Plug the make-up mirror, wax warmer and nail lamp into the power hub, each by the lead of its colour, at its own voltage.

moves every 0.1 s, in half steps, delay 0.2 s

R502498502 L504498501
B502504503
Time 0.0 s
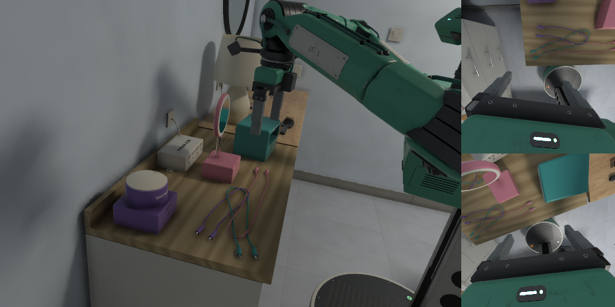C525 R553566547500600500544500590110e625524604 L526567430500600500544500590110e580537358

B509514510
B517527520
L493504493 B524539528
B528547534
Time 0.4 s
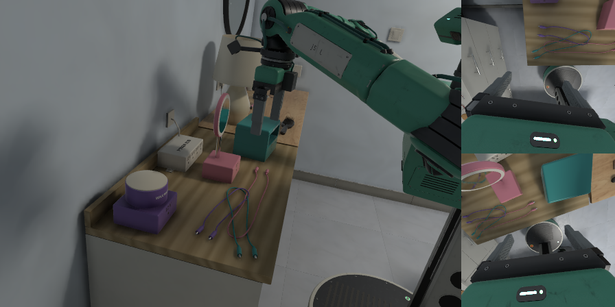C525 R547565541500600500541500591110e616524599 L524566423500600500542500591110e578537351

B530550536
B528548535
B524542531
B519531524
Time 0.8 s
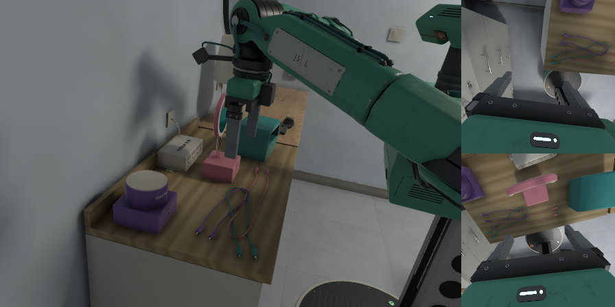C525 R520566512501600500532499595110e586524578 L509567392501600501532499595110e573537329

B511518514
hold
hold
hold
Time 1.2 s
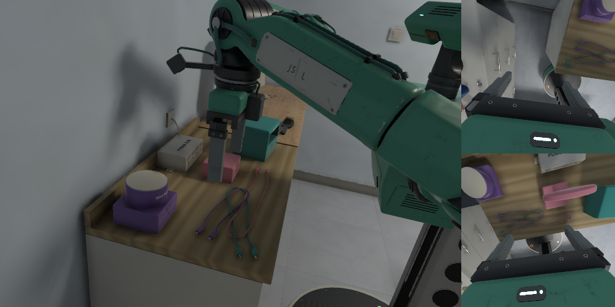C525 R510566499501600501527499596110e573524569 L505567379500600501528499596110e571537318

hold
hold
hold
hold
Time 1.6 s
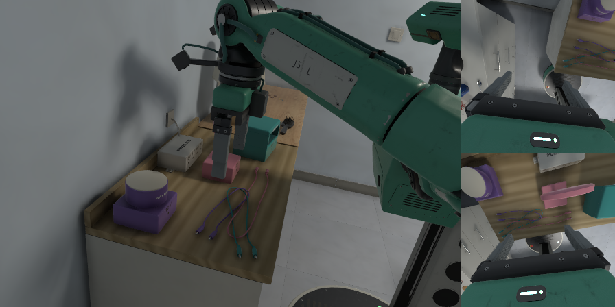C525 R511566499500600500527500596110e573524568 L505567379500600501528499596110e571537318

hold
R500496514502510500500
R492496526504520499495 L502500500
R488496539504528501500
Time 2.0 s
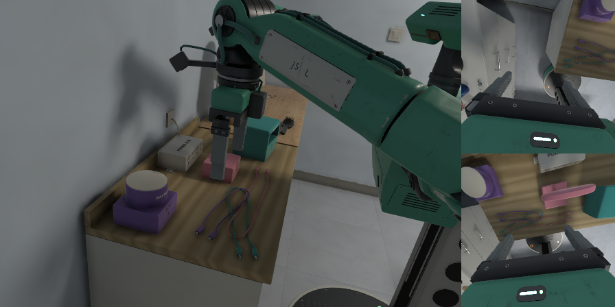C525 R511566500501600501530499595110e573524569 L506567380500600500528500596110e571537318

R488494547506534501496
R489492553506538499500
R487492553506538499497
R486492551506538499500
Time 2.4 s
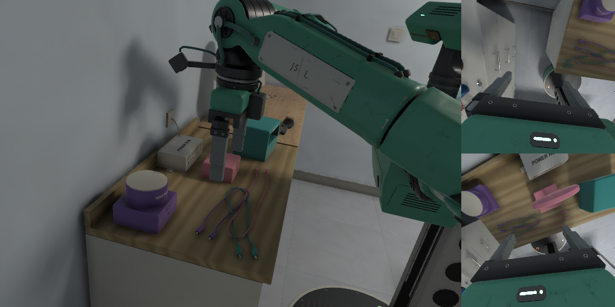C525 R508565509502600505551495586101e575523570 L505567380500600501528499596110e571537318

R486492551508538499497
R488492551508538497500
R488494551506538497497e501492496
R488494551506538497500
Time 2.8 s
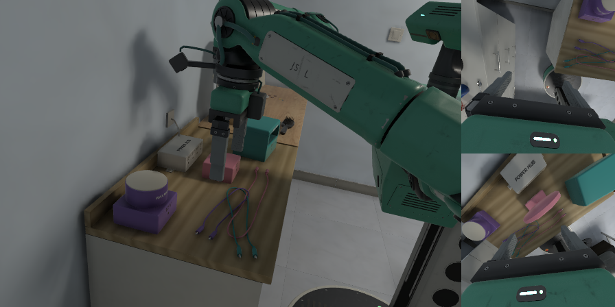C525 R504564520505600509573490568095e576522571 L505567379500600501528499596110e571537318

R488492551506538497497
R488494549506538497500
R490494548505536495497
R490496546505536495500
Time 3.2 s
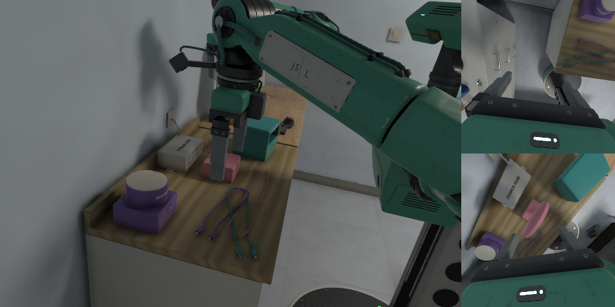C525 R501562530510599510588486545089e576521571 L505567380500600501528499596110e571537318

R491498544505538495497e493498485
R491502540505538495500e491498483
R492504536503538495497e487504486
R494510534503536495500 L502496502
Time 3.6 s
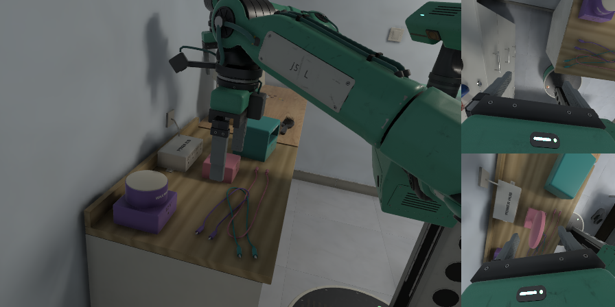C525 R498562539517598510596481519083e575521569 L505567380500600501528499596110e571537318

R493514532503536495496
R495516527503538493500
R494518523501538494497
R495522521501536494500
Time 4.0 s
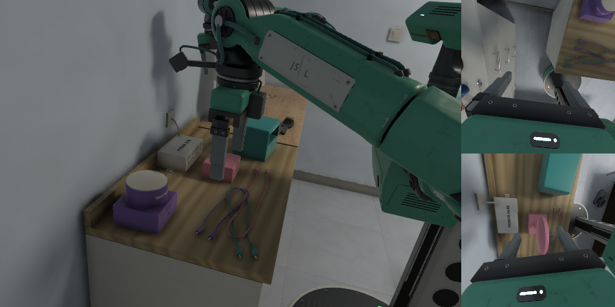C525 R496565545524597506597477491076e573524568 L505567380500600500528499596110e571537318

R497526519501536494497
R496530515501538494500
R498532511499538494497
R499536506499536494500
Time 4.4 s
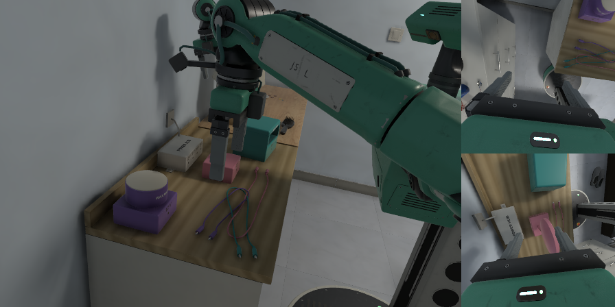C525 R495570548529596501591473469070e571527567 L505567380500600501528499596110e571537318

R499538506499536494497
R498544502499538494500
R498546500497538494497
R499548496497536494500
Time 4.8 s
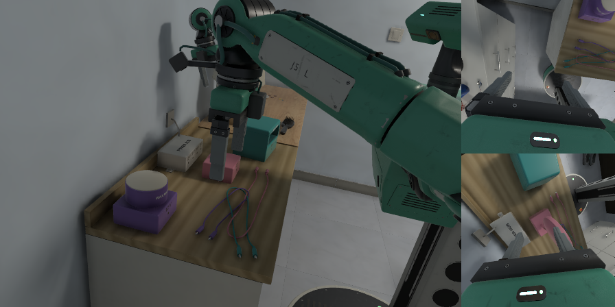C525 R494579550533594491576468443064e568534569 L505567380500600501528499596110e571537318

R499546496497536494497e493524505
R499548494497538494500
R499548494495538495497
R499550496495538497500
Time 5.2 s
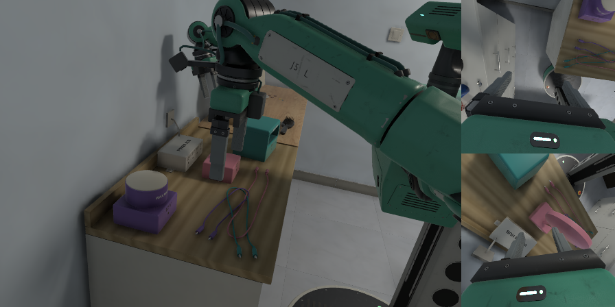C525 R493590549533592480556464426058e568539572 L505567380500600501528499596110e571537318

R497550496495536497496
R497548496495536497500
R497548494493538497497
R495548495493538497500
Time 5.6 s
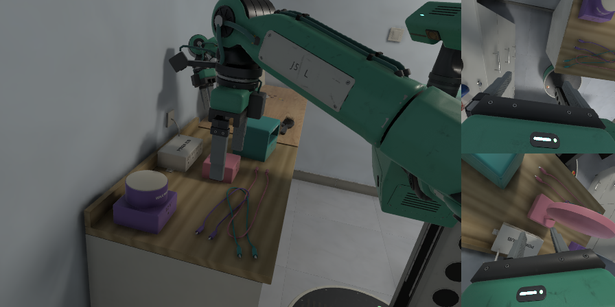C525 R492600547529590469533460415051e569544576 L505567380500600501528499596110e571537318

R495550497493536497497
R495550497493536497500
R495548495493538497497
R495552495494538499500e509520519
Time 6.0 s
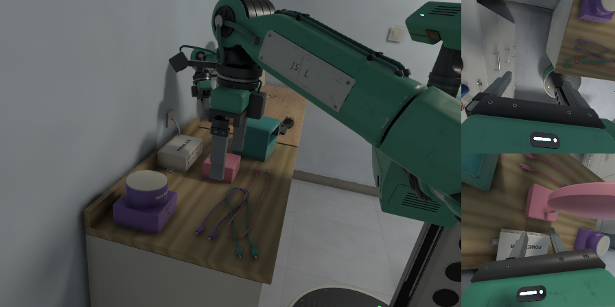C525 R490611546521588458508455411045e571550582 L505567380500600501528499596110e571537318

R496556490494536499500
R499566484494532501500
R500572476496528501500
R500562476498518500500
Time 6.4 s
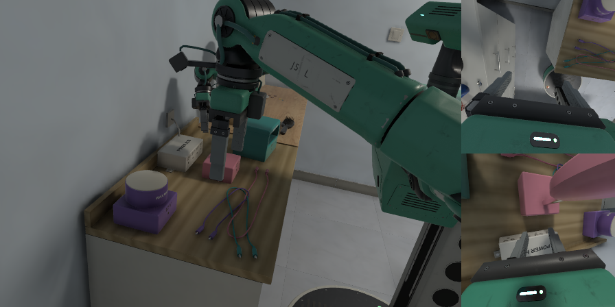C525 R489623543510586450485451414042e573555586 L505567380500600501528499596110e571537318

R502546477498508500497
R504522485
R503506495
hold
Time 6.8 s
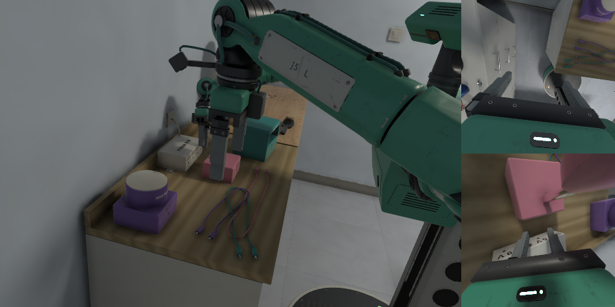C525 R489634539506585448477450416039e573559587 L505567380500600501528499596110e571537318

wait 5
R504496501
hold
hold
hold
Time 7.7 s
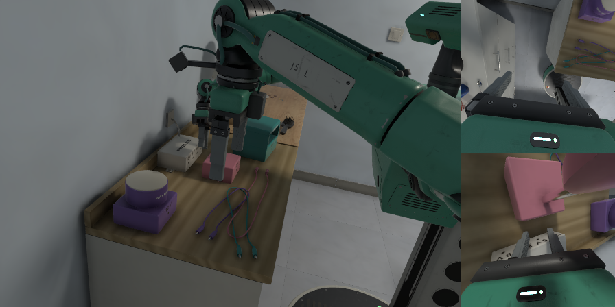C525 R489633539506585448477450416039e574559587 L505567380500600501528499596110e571537318

R503514491
R505528483
R506540475
R508540474
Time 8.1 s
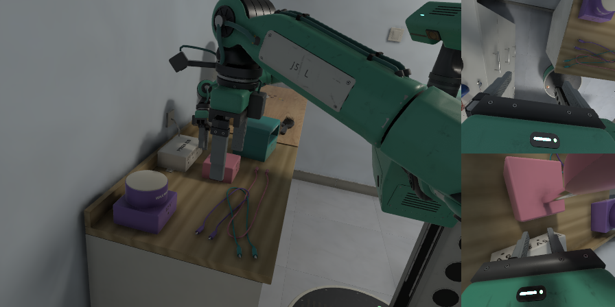C525 R489636537506585448477450416039e573560587 L505567380500600501528499596110e571537318

R516532477
R524516486
R531504491
R531498493
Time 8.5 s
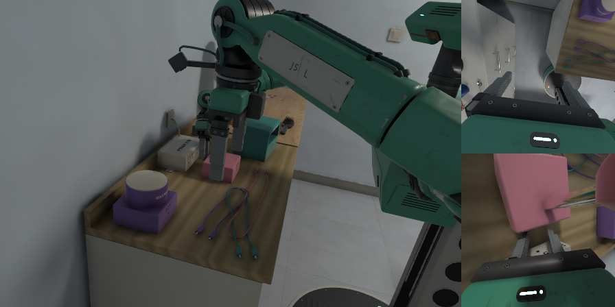C525 R492643532506585448478450416039e573563587 L505567380500600501528499596110e571537318

R535500490
R539500489e510492510
R539500489e510490509
R537500490
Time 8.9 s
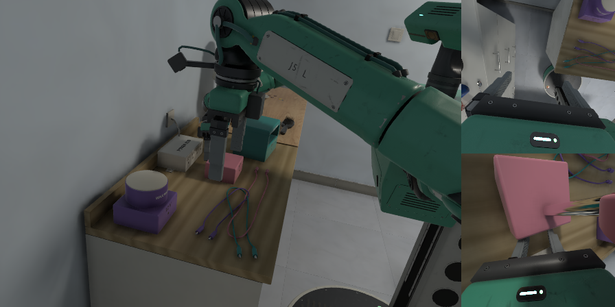C525 R497643531504585448477450416039e576560590 L505567380500600501528499596110e571537318

R525500494
hold
hold
hold
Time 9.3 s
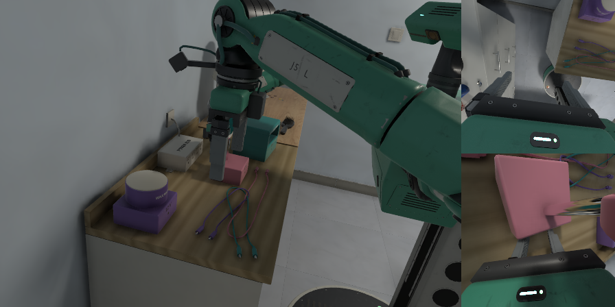C525 R501643530505585448477450416039e578559592 L505567380500600501528499596110e571537318

R494484503
R483464505
R477434508500494500500
R481416507502490500500
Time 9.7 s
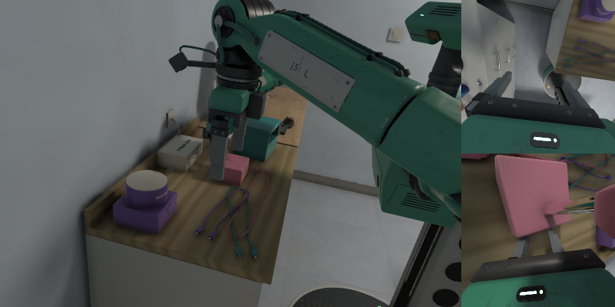C525 R499640530506585448477450416039e577558591 L505567380500600500528499596110e571537318

R485398507506484499500
R490392504508478499500
R492388503508474501500e481448463
R493388505508474501497
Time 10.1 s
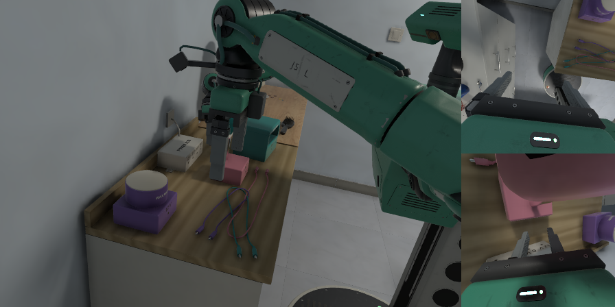C525 R495620532512587452487453413039e575550587 L505567380500600500528499596110e571537318

R495388507510472500500
R501388508510472500500
R517392507511470502500
R536396508511468502500
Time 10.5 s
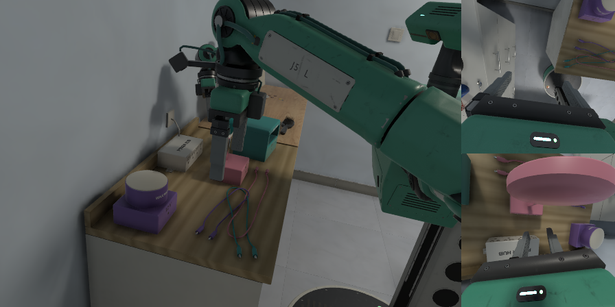C525 R494597533520590461505460409036e573539579 L505567380500600500528499596110e571537318

R558406508511468502500e526442496
R575418512511468502497
R591434511509470503500
R601448509507472505500
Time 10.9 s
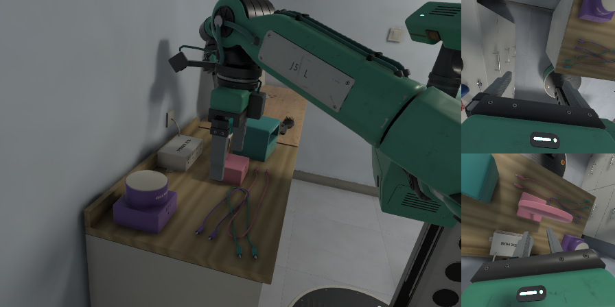C525 R504578534525593474527467409033e579527579 L505567379500600501528499596110e571537318

R605460510507472505500
R607470510509470505500e565472538
R601492509509468505500e561480536
R591518509509466507497e551496536
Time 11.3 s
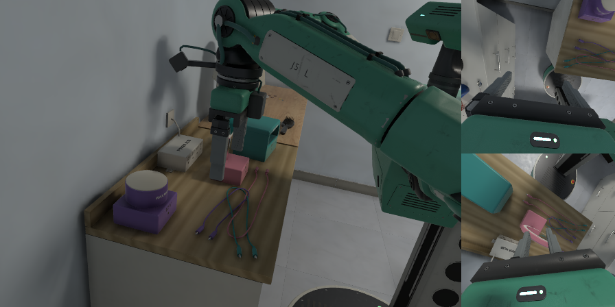C525 R525569537526595485546474415033e594520589 L505567380500600501528499596110e571537318

R571552510507464507500e534514535
R548580510507466507500e517526530
R528598509507468507500e500534522
R515606507505472507500e489538516
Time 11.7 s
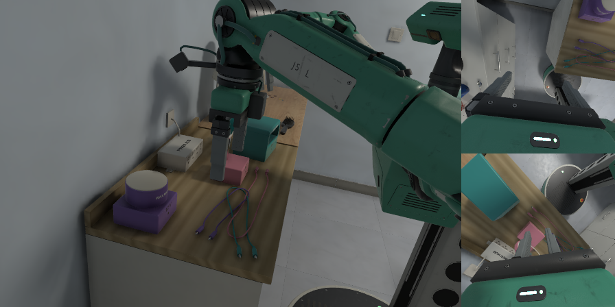C525 R540578538523597497567482428030e602521596 L505567380500600501528499596110e571537318

R509610507505472507500e484540515
R507610507503474508497e480544512
R507610505503474508500e479542510
R505610505504474510500e479542508
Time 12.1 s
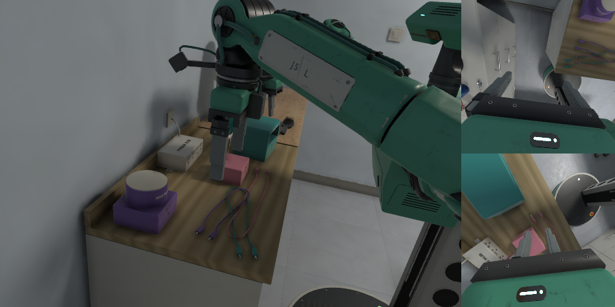C525 R542601540518598505582488443027e600529599 L505567380500600501528499596110e571537318

R505610505504472510500e479544506
R505608507504472510500e479546506
R505602505502474510500e478546504
R503590504501478508500
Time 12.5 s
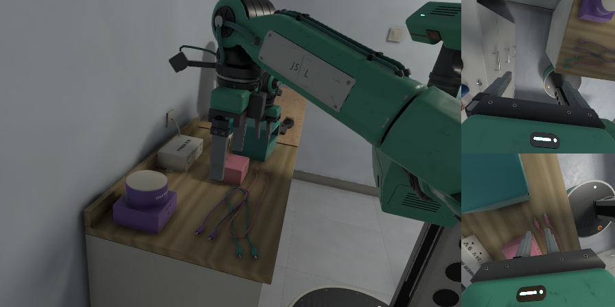C525 R543622541511599510591494458027e597536600 L505567380500600501528499596110e571537318

R502570502501484506500
R502548502501488506500
R502524502
hold
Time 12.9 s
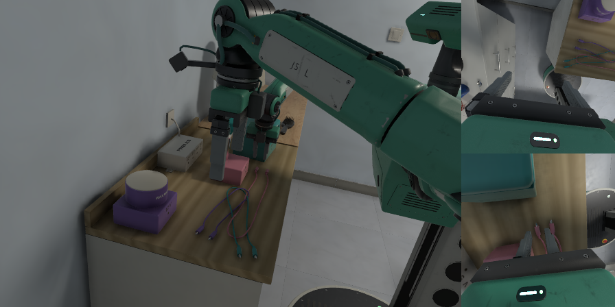C525 R543640541504599512596500473027e592545601 L505567380500600501528499596110e571537318

hold
hold
R500504498500510500500
R499510496500522500503
R497514494498532500500
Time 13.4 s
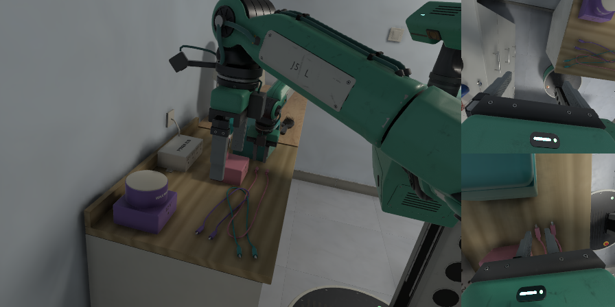C525 R543641541503599513596500473027e592546601 L505567380500600501528499596110e571537318

R497516492498536500500e484506489
R499522492500536500500e482510489
R499526494500532500500e485516493
R499530496500522500500e485522494
